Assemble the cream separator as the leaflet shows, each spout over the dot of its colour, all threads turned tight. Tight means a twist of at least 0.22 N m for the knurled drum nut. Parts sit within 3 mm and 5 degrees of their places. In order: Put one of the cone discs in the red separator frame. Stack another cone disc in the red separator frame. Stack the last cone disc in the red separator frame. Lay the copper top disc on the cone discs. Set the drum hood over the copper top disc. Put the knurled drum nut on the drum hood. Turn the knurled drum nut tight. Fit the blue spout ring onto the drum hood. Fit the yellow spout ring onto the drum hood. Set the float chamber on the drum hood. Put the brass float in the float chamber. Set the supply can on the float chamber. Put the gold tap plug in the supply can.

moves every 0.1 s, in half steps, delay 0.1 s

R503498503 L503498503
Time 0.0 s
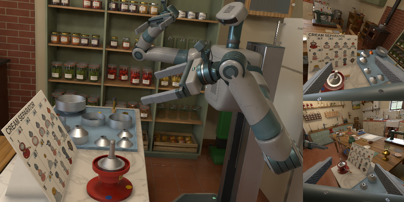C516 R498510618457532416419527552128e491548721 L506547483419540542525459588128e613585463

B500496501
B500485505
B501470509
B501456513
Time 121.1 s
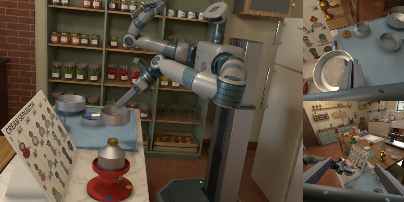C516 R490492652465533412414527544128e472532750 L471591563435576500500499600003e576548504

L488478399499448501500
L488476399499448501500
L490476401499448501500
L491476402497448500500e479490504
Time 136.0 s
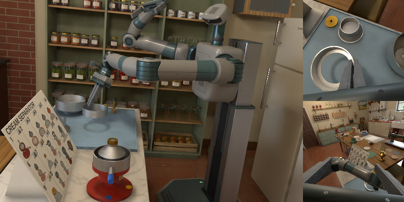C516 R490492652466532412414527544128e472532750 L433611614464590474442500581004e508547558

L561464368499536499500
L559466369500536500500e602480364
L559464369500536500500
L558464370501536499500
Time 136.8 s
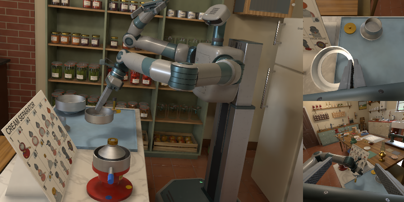C516 R490492652466532412414527544128e472532750 L451601572457590491478500598004e544542518

L559466372500536500500e625494431
L559466372500536500500e624496440
L559466372499536499500
L561464373499536499500
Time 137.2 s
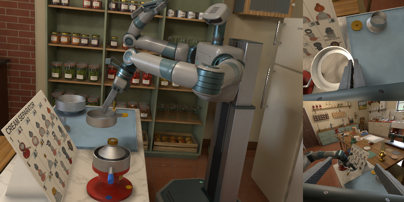C516 R490492652465532412414527544128e472532750 L459596554456590499496499600004e560541509

L559462372497536500500
L561462373499536501500
L561464373499536501500
L562466372500536500500
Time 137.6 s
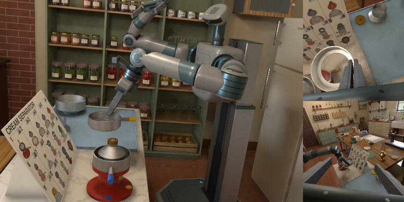C516 R490492652465533412414527544128e472532750 L469590531457590508518500598004e581542502

L561464373499538499500
L561464373497538500500
L558464376497536500500e527492496
L556472383497534500500e521492499
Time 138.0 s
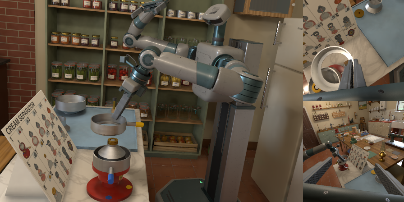C516 R490492652465533412414527544128e472532750 L479585510460590517538499592004e590543501

L546490404499528501500
L536514428497520500500
L523536458497512500500
L513552479
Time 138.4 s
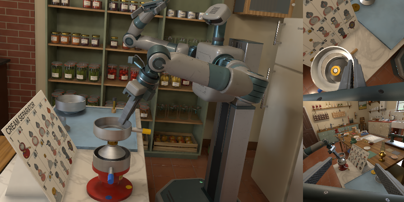C516 R490492652465533412414527544128e472532750 L486585495462590523552500586004e592542501

L506556494
L503552500
L503536503
hold
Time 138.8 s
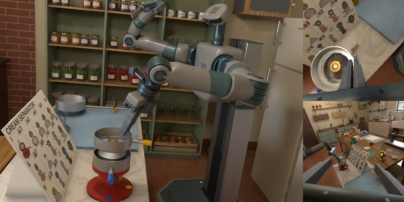C516 R490492652465533412414527544128e472532750 L486593493463590523553500585004e593545501

hold
hold
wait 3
L500494506
hold
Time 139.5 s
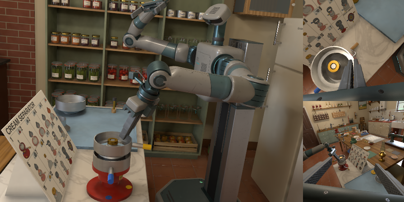C516 R490492652465533412414527544128e472532750 L486596493463590523553500585004e593545500

hold
hold
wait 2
L503500503503502500500
L501504504
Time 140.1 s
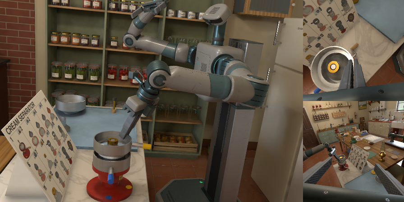C516 R490492652465533412414527544128e472532750 L486596494463590523553500585004e593545501

L501508504
L500508503503500500500
L501508501
L501510501
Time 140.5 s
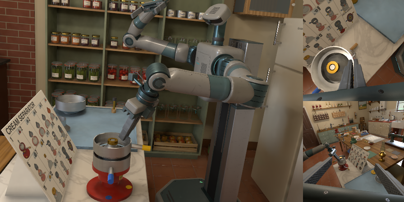C516 R490492652465533412414527544128e472532750 L486597494463590525553498584004e593546501

L503510503
L503510503
L503508503
L501508501
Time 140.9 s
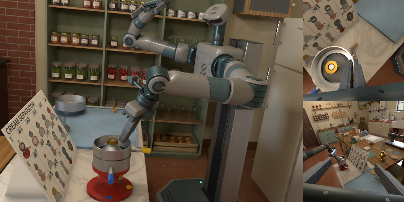C516 R490492652465533412414527544128e472532750 L486599494463589526553498585004e593546501

hold
hold
hold
hold
L503500503500500500514
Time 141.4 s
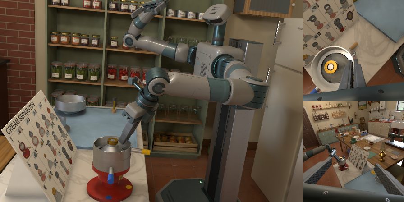C516 R490492652465533412414527544128e472532750 L486600494463590525553498585004e593547501

hold
hold
hold
L500484503
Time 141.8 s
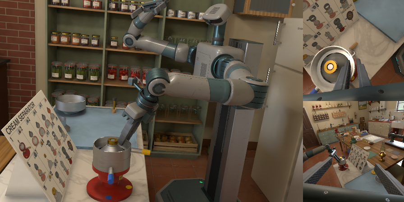C516 R490492652465533412414527544128e472532750 L486601494463590525553498585018e593547500

L500464503497500503500
L500438503
L501414501
L490410518499498501540
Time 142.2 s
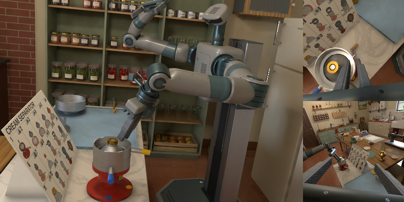C516 R490492652465533412414527544128e472532750 L486594494462589524553500585018e593545501

L466424548500494506540e476474504
L441456580501488507540e467484504
L425490601503486509540
L418516611503484511540
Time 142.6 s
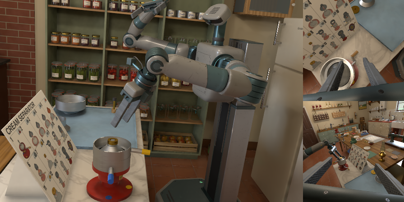C516 R490492652465533412414527544128e472532750 L480585501459588523550501587072e591543501

L417530612504484513519
L415534614504484513500
L417534615504484513500
L415536617504484513500e436510515
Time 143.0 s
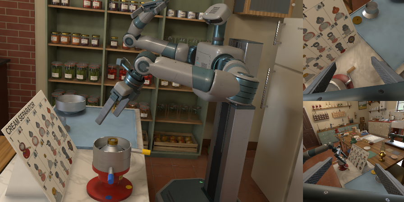C516 R490492652465533412414527544128e472532750 L465590520451585520541502591106e582545502

L417536615504482513500
L415534614504484513500
L417534615504484513500
L415534614504484513500
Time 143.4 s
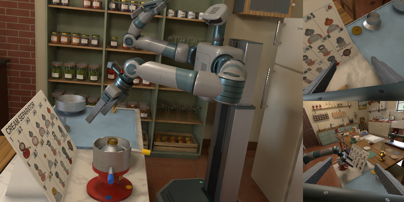C516 R490492652465533412414527544128e472532750 L451596538444581517532503595106e571546505

L417536615504484513500
L415534614504484513500
L417534615504484513500e399520548
L417534615504482513500e399526554
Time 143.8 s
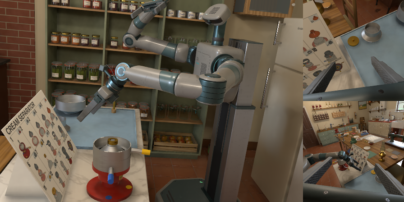C516 R490492652465533412414527544128e472532750 L439602554439578513524502597106e561549509

L417534615504482513500e398530561
L415536614504482513500e393536571
L415534614504484513500e395540578
L417534609501484513500
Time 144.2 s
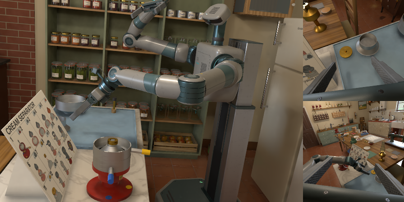C516 R490492652465533412414527544128e472532750 L424609574433573508513501599106e540554521

L421532608501484513500
L430528597503486511500
L443524579503488509500
L461516555501492507500
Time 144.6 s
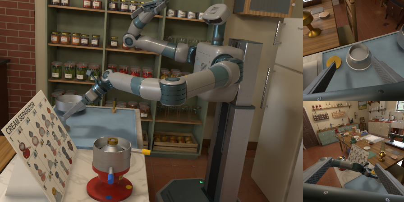C516 R490492652465533412414527544128e472532750 L412614590428569504506500600106e527561534

hold
L493500513
hold
hold
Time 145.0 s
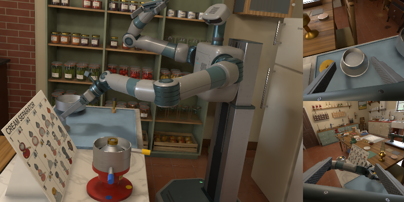C516 R490492652465532412414527544128e472532750 L409615593427568502503500600106e524563537

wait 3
L503498497
L503500497
hold
hold
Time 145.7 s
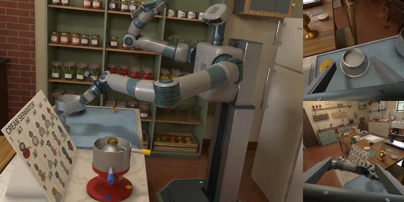C516 R490492652465532412414527544128e472532750 L409615593427568503504500600106e524564537

hold
L487512501
L473526501
L456542504e474516539
L449548502
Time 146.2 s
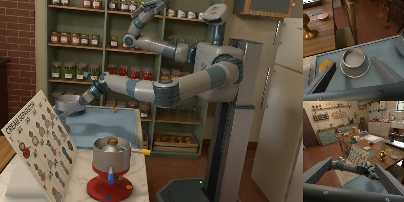C516 R490492652465532412414527544128e472532750 L407618593427568502504500600106e522565540

L450544501
L459538501
L470530501
L477520503
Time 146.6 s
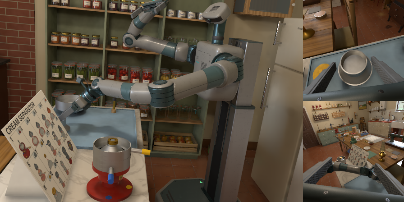C516 R490492652465532412414527544128e472532750 L399625593427568503504500600106e519568546

L486512500
hold
hold
hold
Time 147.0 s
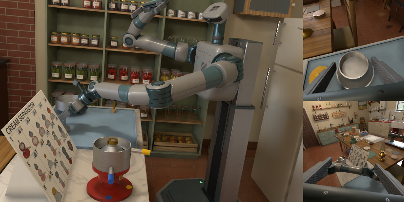C516 R490492652465532412414527544128e472532750 L396627593427568503504500600106e518569548

hold
L503498500500498500460
L503498500500498500460
L503498500500500500460
L503498500500500500490
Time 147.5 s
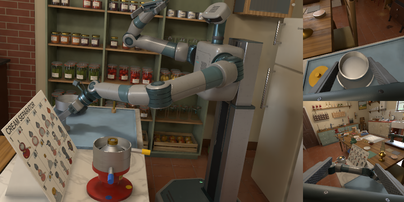C516 R490492652465532412414527544128e472532750 L396627593427568502503500600083e518569548

L503484500501500501490
L503462500501500501490
L510430493500498500500
L526402480500494500500
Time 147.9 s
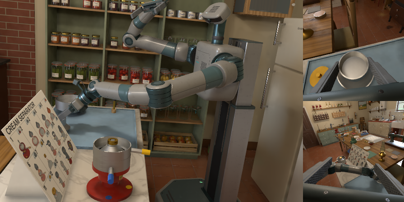C516 R490492652465533412414527544128e472532750 L396624593427568502503500600083e518567547

L550392459500490500500e526444449
L574402439500484500500e545446431
L591416419500480500500
L603430411500476500500
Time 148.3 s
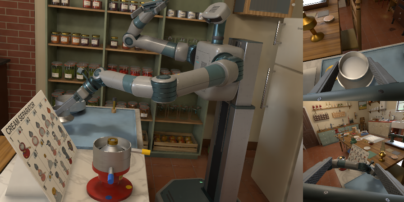C516 R490492652466532412414527544128e472532750 L405608585427568497495500600083e524559537

L607438406500476500500
L607442404500474500500
L606444399500474500500e581474429
L603448396500474500500e583474433
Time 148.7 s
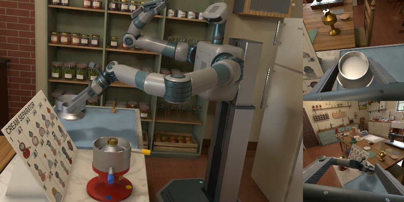C516 R490492652466532412414527544128e472532750 L422599570428568487482500598083e536555525

L600450391500474500500e586472436
L599454386500474500500e585474441
L595456382500472500500e587478446
L590460378500472500500e588478450
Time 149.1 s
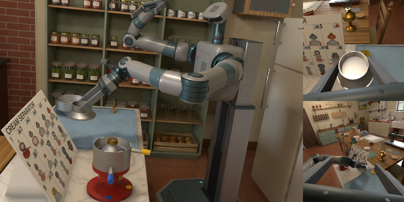C516 R490492652465532412414527544128e472532750 L437592552430568477468500595083e550550514

L586462374500472500500
L583464371500472500500
L581466371499472499500
L579468369499472499500
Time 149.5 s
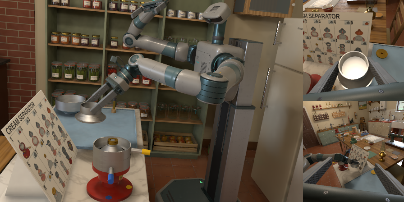C516 R490492652465533412414527544128e472532750 L450587532434568467454500589083e565548507

L575470368500472500500e579486473
L573472366500472500500e579486475
L572472365500474500500e575488480
L572472365500474500500e571492484
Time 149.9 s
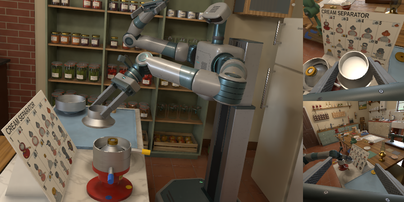C516 R490492652465533412414527544128e472532750 L462583511440568458442500581083e578546503

L571474366500474500500e568494487
L571474366499472501500e562494489
L565480378499474501500e551498492
L556490395497478500500e542500495
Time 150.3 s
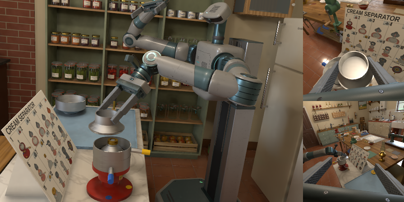C516 R490492652465533412414527544128e472532750 L473579489447568450431499572083e590545501

L542508425499484499500e528502497
L527526454
L516530479
L507522493
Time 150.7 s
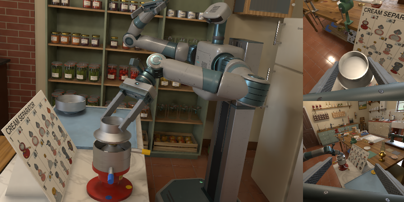C516 R490492652465533412414527544128e472532751 L478582479451568446426500567083e594545500

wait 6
L501494504
hold
hold
L501496504
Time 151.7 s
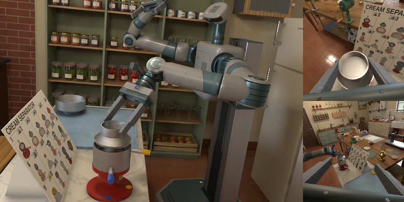C516 R490492652465533412414527544128e472532751 L478584479451568446426500567083e594546500

L501502504
L501506504
L501510504
L501510504
L501512504
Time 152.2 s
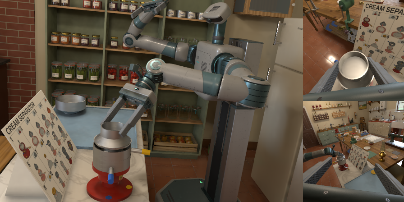C516 R490492652465533412414527544128e472532751 L478586479451568446426500567083e594546500

L501512504
L503512503
L503508503
L503504503501500501500
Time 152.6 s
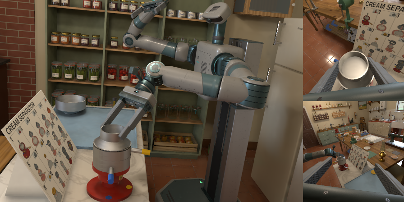C516 R490492652465533412414527544128e472532750 L478588479451568446426500567083e594547500

hold
hold
hold
L500498503501498499517
hold
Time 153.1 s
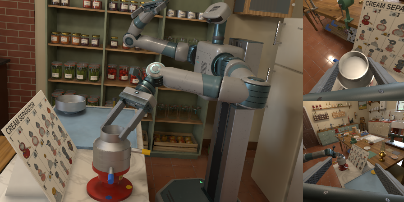C516 R490492652465533412414527544128e472532750 L478588479451568446426500567083e595547500

hold
hold
L504494504
L514482514
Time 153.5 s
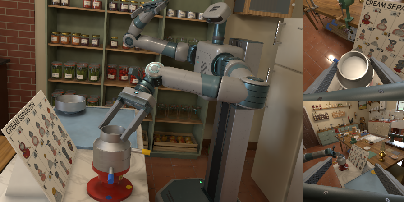C516 R490492652465533412414527544128e472532750 L478589479452569446425500566100e594547500

L525464529
L535444553500502500500
L532430575500506500460
L500442595500512500460
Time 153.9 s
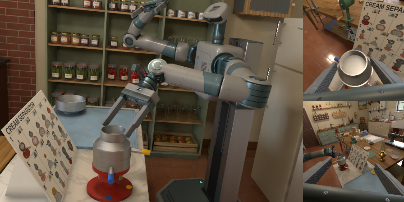C516 R490492652465533412414527544128e472532750 L481583484451569446426500567100e597545500

L464464606500518500460
L427488611499524499471e421496511
L406504609499526499500e407500513
L398512608500526500500e401500519
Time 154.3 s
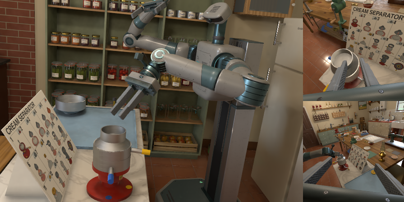C516 R490492652465533412414527544128e472532751 L477578498447569450431500573032e591545501

L397514606499528501500e401504522
L398516608500528503500e404506524
L400520606499528501500
L401526608501528501500
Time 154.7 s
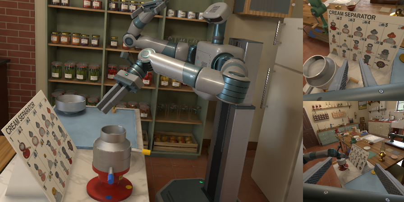C516 R490492652465533412414527544128e472532750 L459581516440568459444500583032e572545505

L404532608500528500500
L408538609500528503500
L411544609499528501500e413522540
L417552609500528503500e423528539
